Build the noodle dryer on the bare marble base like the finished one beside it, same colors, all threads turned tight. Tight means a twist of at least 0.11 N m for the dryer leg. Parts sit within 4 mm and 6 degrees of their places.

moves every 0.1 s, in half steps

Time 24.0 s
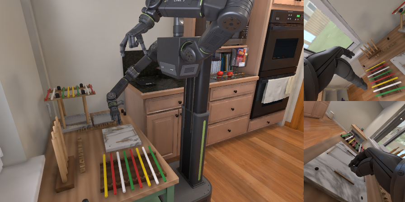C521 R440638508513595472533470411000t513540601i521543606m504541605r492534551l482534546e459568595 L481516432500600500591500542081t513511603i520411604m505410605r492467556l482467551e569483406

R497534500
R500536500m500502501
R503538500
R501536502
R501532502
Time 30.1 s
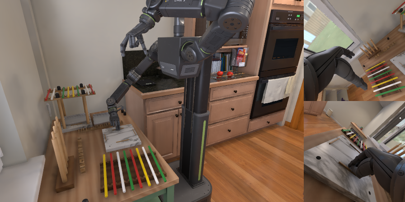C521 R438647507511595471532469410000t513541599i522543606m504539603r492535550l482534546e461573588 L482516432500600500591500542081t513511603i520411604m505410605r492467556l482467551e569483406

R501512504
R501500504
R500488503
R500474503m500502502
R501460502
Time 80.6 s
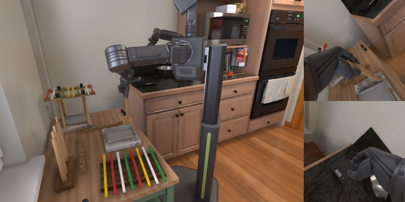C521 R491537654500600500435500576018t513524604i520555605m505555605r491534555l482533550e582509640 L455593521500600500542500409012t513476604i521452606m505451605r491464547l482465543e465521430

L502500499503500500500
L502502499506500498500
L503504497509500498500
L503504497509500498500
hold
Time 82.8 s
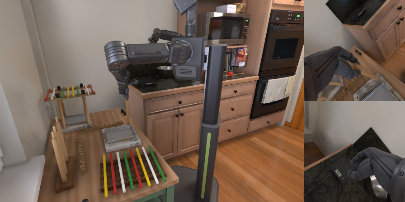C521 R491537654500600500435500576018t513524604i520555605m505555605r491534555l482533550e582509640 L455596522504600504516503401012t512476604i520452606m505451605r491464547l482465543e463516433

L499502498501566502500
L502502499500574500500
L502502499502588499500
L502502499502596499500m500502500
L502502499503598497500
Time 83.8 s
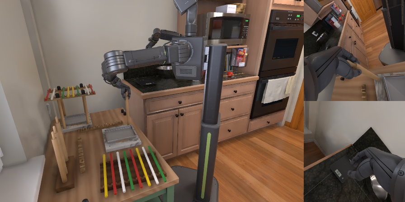C521 R492537654500600500435500576018t513524604i520555605m505555605r491534555l482533550e582508640 L455596522506600500431504428012t514476604i521451606m505452606r491464547l482465543e459527443

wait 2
L500500497t500487497i497512495m500502499
Lt500494499i499506498m500501500
Lt500501500i500499500m500499500
L500498497i500499500m500499500
L502486499t500502500i499499500m500498500
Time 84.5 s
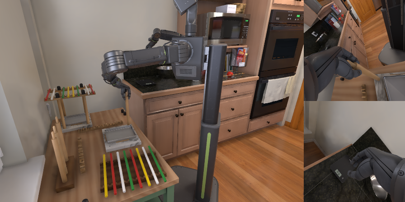C521 R491537654500600500435500576018t513524604i520555605m505555605r491534555l482533550e582508640 L455596522506600500431504428016t514478605i521449607m505450606r491464547l482465543e459527443

L502470499t500502500i499498500m500498500
L503450497t500504500i500497500m500496500
L502436496t499508500i500487499m500489500r500500503l500500501
L499426490500494500500t499506500i500490499r500501503l500502505e504462481
L493420480500488500500t499502500m500493499r500502506l500501504e511460470
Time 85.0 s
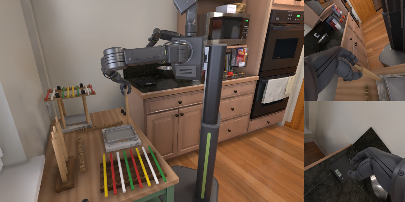C521 R491537654500600500435500576018t513524604i520555605m505555605r491534555l482533550e582508640 L455586522506600500431504427032t513485605i520439606m505440606r491465549l482466545e460522440

L479424444500472500500t499498500i500499500r500500504l500500502e526464438
L465432409500458500500r500500503l501500501e549468403
L452450375500446500500r500500502l501500501
L446468359500438500500
L442482355498430501500r500500502l500500501
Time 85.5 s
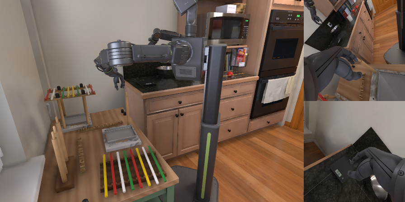C521 R492537654500600500435500576018t513524604i520555605m505555605r491534555l482533550e582509640 L447572503505600502457504410032t512483605i520438606m505438605r491466554l482467548e471516420

L440492355498424501500l500500501
L440498355498420501500r500500501l500500501
L441500356498418501500l500500501
L442502355497418503500
L444504356496416501500
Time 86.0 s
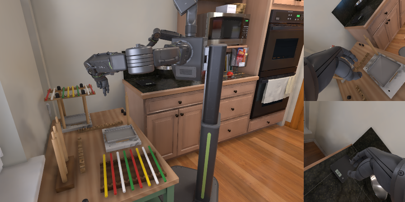C521 R491537654500600500435500576018t513524604i520555605m505555605r491534555l482533550e582509640 L435571474503600504509503401032t512483605i520438606m505438605r491466555l482467549e492520401

L441506356496416501500
L441506356496416501500
L441506356496416501500
L441504356496416501500
L440504355496418501500
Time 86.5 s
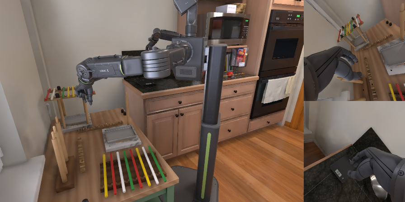C521 R491537654500600500435500576018t513524604i520555605m505555605r491534555l482533550e581509640 L420573440501600502571501430032t512483605i520438606m505438605r491466555l482467549e504522395

L440506355496422501500
L440510355496428501500
L441516356496432501500
L442522363496442501500
L448528376496452501500
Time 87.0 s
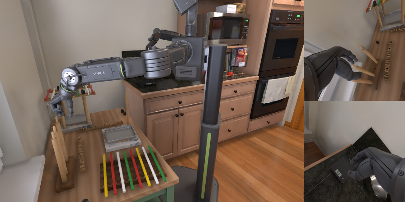C521 R491537654500600500435500576018t513524604i520555605m505555605r491534555l482533550e581509640 L407575409500600501597500476032t512483605i520438606m505438605r491466555l482467549e503521396

L460532406496468501500
L474534435497482503500
L487524466498492501500
hold
L500502497
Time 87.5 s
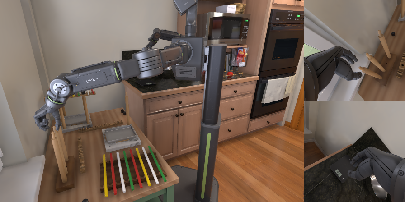C521 R491537654500600500435500576018t513524604i520555605m505555605r491534555l482533550e581509640 L401581395500600501600500491032t512483605i520438606m505438605r491466555l482467549e497522398

hold
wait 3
L501498502
L503498503
hold
L503498503
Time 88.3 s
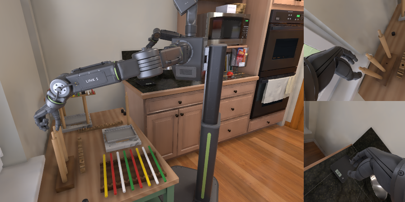C521 R491537654500600500435500576018t513524604i520555605m505555605r491534555l482533550e581509640 L401581395500600500600500491032t512483605i520438606m505438605r491466555l482467549e497522398

hold
hold
L501512502
L500524500
L500538500
L502544499
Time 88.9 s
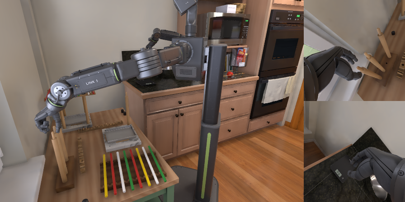C521 R491537654500600500435500576018t513524604i520555605m505555605r491534555l482533550e581509640 L401585395500600500600500491032t512483605i520438606m505438605r491466555l482467549e495522399

L503548500
L504548499
L503542500
L503534500
L503522500
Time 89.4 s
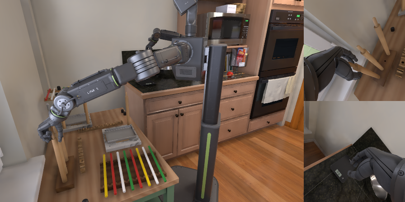C521 R491537654500600500435500576018t513524604i520555605m505555605r491534555l482533550e581509640 L401594395500600500600500491032t512483605i520438606m505438605r491466555l482467549e493524401

hold
hold
hold
Lt500497500i500505499m500502500l501501501
L501500502t500495500i500507499m500504500
Lt500495500m500504500
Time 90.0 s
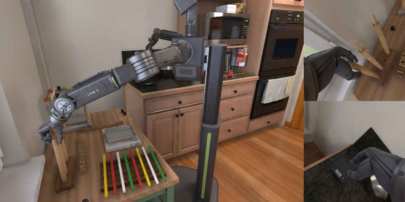C521 R491537654500600500435500576018t513524604i520555605m505555605r491534555l482533550e581509640 L401597395500600500600500491027t512480605i520442605m505440605r491466555l482467550e492525401

Lt500495500i499505500m500504500
Lt500495500i499504500m500504500
Lt500496500i500504500m500504500
Lt500495500i500504500m500504500
Lt500501500i500499500m500504500
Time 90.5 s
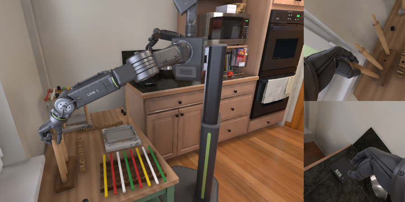C521 R491537654500600500435500576018t513524604i520555605m505555605r491534555l482533550e581509640 L401597395500600500600500491016t512475605i520447605m505446605r491466555l482468550e492525401

Lm500505500
L502496499t501494498i499503499m500501499l500500499
L503480500t501486497i499506499m500502499r500500498l500500498
L503460500500502500500t501487497m500501499
L507436505500508500500i500506498m500504498r500500498l501500498
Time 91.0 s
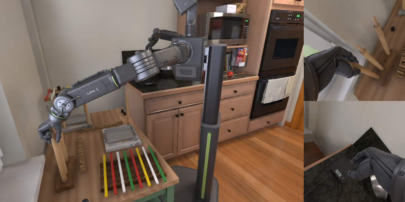C521 R491537654500600500435500576018t513524604i520555605m505555605r491534555l482533550e581509640 L401595395500600500600500491014t513474605i520447606m505447605r491466554l482467549e493524401

L515422511500516500500t501489497i499507498m500505498r500500498l501499498
L537412537500528500500t501488496i499508497m500506497r500500498
L560414565500540500500t501486495r500500498l500500498
L583434589500550500500t502485495i498509497m500506497r500500498l500500498
L598458606500558500500r500500498
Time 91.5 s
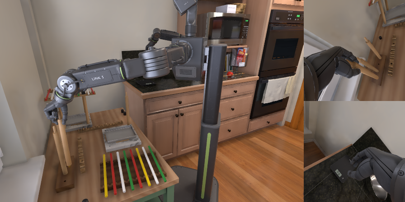C521 R491537654500600500435500576018t513524604i520555605m505555605r491534555l482533550e581509640 L409578404500600500595500469013t512473604i520448605m505447605r492466551l482467546e504521395

Re497496500 L605484615502564499500r500500498l500500498e566504478
L606502619502568499500
L606514619502572499500r500499498l500499498
L608520618502574499500
L608522618503574497500
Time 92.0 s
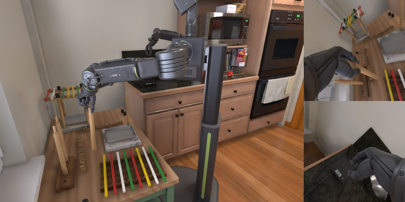C521 R491537654500600500435500576018t513524604i520555605m505555605r491534555l482533550e581508640 L431577430499600499568500427013t512473604i520448605m506447604r492465548l482466543e516521391

L608522618503574497500
L608522618503572497500m499506498r500499499l500499500
L608522618503570497500e490504503
L610526617500566497500e478506505
L605530615500562497500e467506507
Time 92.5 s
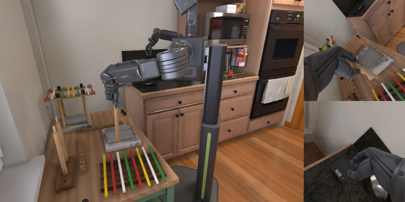C521 R491537654500600500435500576018t513524604i520555605m505555605r491534555l482533550e581508640 L454582455499600499522500402013t512473604i520448605m505447605r492464547l482465543e517522391

L600538609502554499500
L591544598503544497500
L571546574503530497500
L549544548502518499500
L526530525
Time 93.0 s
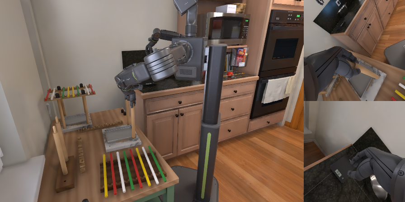C521 R491537654500600500435500576018t513524604i520555605m505555605r491534555l482533550e581508640 L471590473500600500493500400013t512473604i520448605m505447605r492464547l482465543e507522394

hold
hold
hold
hold
hold
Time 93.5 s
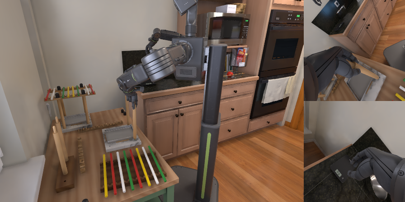C521 R491537654500600500435500576018t513524604i520555605m505555605r491534555l482533550e581508640 L473593475500600500491500400013t512473604i520448605m505447605r492464547l482465543e506523395

hold
L502500499
L502500496
hold
hold
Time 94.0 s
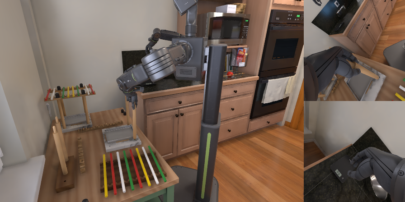C521 R491537654500600500435500576018t513524604i520555605m505555605r491534555l482533550e581508640 L473593475500600500491500400013t512473604i520448605m505447605r492464547l482465543e506523394

hold
hold
L502502499502500496500
L503504497502500493500
hold
hold
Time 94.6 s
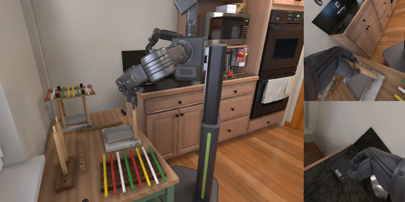C521 R491537654500600500435500576018t513524604i520555605m505555605r491534555l482533550e581508640 L473594475503600501491501400013t512473604i520448605m505447605r492464547l482465543e505523395

L502500499
hold
hold
L503500497
L505502496t501486495i499510497
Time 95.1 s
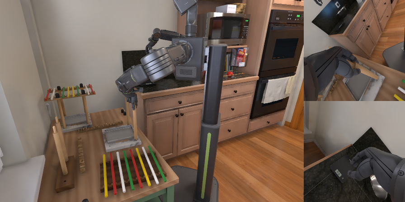C521 R491537654500600500435500576018t513524604i520555605m505555605r491534555l482533550e581508640 L473594475503600501491501400013t512473604i520448605m505447605r492464547l482465543e505523395

L506504498
L504506499
hold
L502502499
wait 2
L502496499
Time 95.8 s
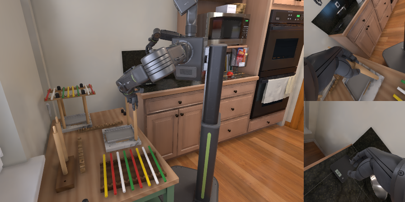C521 R491537654500600500435500576018t513524604i520555605m505555605r491534555l482533550e581508640 L473595475503600501491501400013t512473604i520448605m505448605r492464547l482465543e505523395

L502492499
hold
hold
hold
L502498499
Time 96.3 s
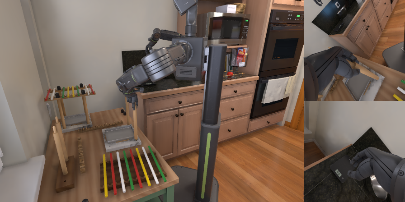C521 R491537654500600500435500576018t513524604i520555605m505555605r491534555l482533550e581508640 L473594475503600501491501400013t512473604i520448605m505447605r492464547l482465543e506523394

hold
hold
L501500502
L503502503t503486496
L503504503
L503506503
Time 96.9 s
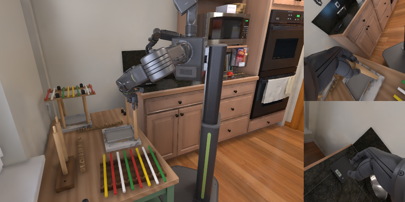C521 R491537654500600500435500576018t513524604i520555605m505555605r491534555l482533550e581508640 L473595475503600501491501400013t512473604i520448605m505448605r492464547l482465543e505523395

hold
L502502499
Li498510496m501504498
hold
hold
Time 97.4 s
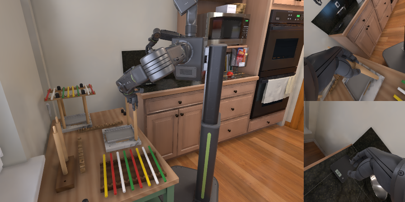C521 R491537654500600500435500576018t513524604i520555605m505555605r491534555l482533550e581508640 L473595475503600501491501400013t512473605i520449605m506448604r492464547l482465543e505523395

L503502500
L503504500
L500506497
L497506497500506497500
L497504497500534497500
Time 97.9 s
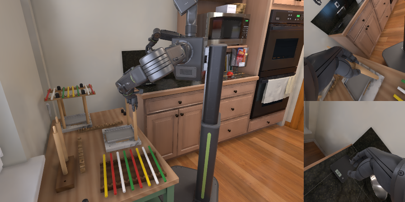C521 R491537654500600500435500576018t513524604i520555605m505555605r491534555l482533550e581508640 L473596475504600501490501400013t512474605i520450605m506448604r492464547l482465543e504523395

L500502500499566498500
L501502502500588500500t504484495i498509497m499504499
L500502503500598500500
L500500503502600499500
L501502502500600500500e419504556
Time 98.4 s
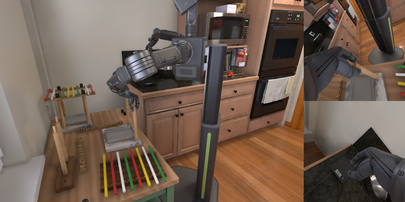C521 R491537654500600500435500576018t513524604i520555605m505555605r491534555l482533550e581508640 L473596475504600498430501428013t515474605i520449605m505449604r492464547l482465543e491525402

L501502502500600500500t500484495m500502500
L501500502500596500500
L501500502500568500500
Lt498485495
hold
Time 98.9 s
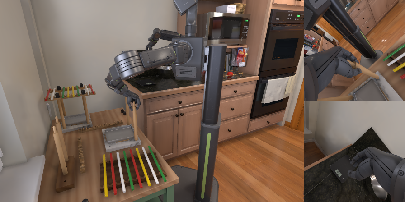C521 R491537654500600500435500576018t513524604i520555605m505555605r491534555l482533550e581508640 L472596475502600497404501472013t515474605i520448605m505449605r492464547l482465543e479525412

hold
hold
Lt499489497i499508498
L501500502t500496499i500503499m500501500e494492505
Lt500501500i500499500m500499500
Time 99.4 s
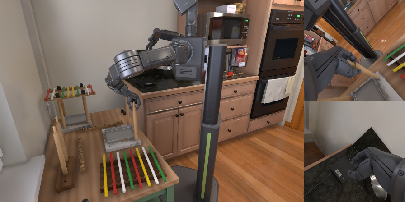C521 R491537654500600500435500576018t513524604i520555605m505555605r491534555l482533550e581508640 L473596475502600497404501472014t514474605i520447605m505448605r492464547l482465543e478525412

L501496502t500501500
L500482500t500502500i499498500m500498500
L502464499t500502500i499498500m500497500
L503446497t499505500i500495500m500494500r500500501l500501501e505478493
Re500498500 L500432497500498500500t499507499i500492499m500492500r500501504l500500502e508462494
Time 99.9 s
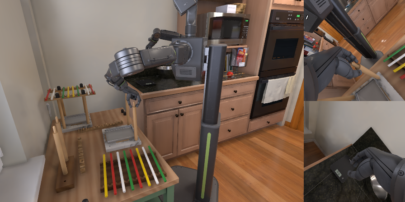C521 R491537654500600500435500576018t513524604i520555605m505555605r491534555l482533550e582509640 L472590475502600497404501472024t514479605i520442606m505443605r492464548l482465543e479523411

Re497496500 L480422488500482500500i500495500r500501503l500501504e515450487
L455420475500460500500t499503500r500501506l500501502e529450478
L430436460500438500500r500501504l501502503e539470469
L413458450500426500500r500501504l501501503
L408478447500418500500r500500502l501501502
